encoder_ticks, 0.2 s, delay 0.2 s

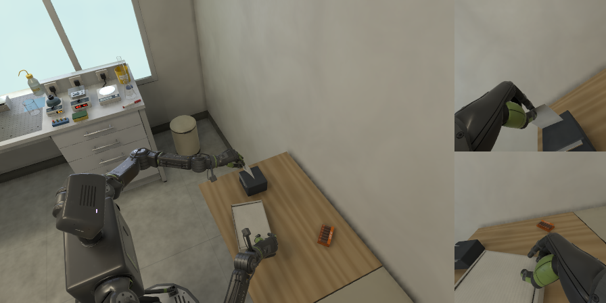R joints 48 38 -54 99 35 -46 89, 601 -85 978, 23 71 -67, 95 -30 1, 16, tips 15 25 124, 15 68 125, 7 44 74, -10 40 66, -21 39 60. L joints 59 51 -61 98 8 -43 66, 665 254 1057, 64 -2 -77, -77 3 -64, 0, tips 15 -41 124, 17 -52 125, 6 -44 65, -10 -40 58, -21 -40 52. Torso joints 462. Base. Camera 266 -598 2106, 25 66 -71, 91 -41 -5
2594,2482,1435,3169,2449,1523,3061,16,15,25,124,15,68,125,7,44,74,-10,40,66,-21,39,60,2717,2630,1351,3167,2142,1554,2798,0,15,-41,124,17,-52,125,6,-44,65,-10,-40,58,-21,-40,52,462,0,0,2048

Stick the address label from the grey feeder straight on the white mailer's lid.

2595,2482,1435,3169,2450,1522,3061,16,15,25,124,15,69,125,7,44,74,-10,40,67,-21,39,60,2727,2643,1346,3190,2153,1541,2800,0,16,-48,121,18,-43,122,6,-45,63,-11,-41,56,-22,-42,51,461,0,0,2048
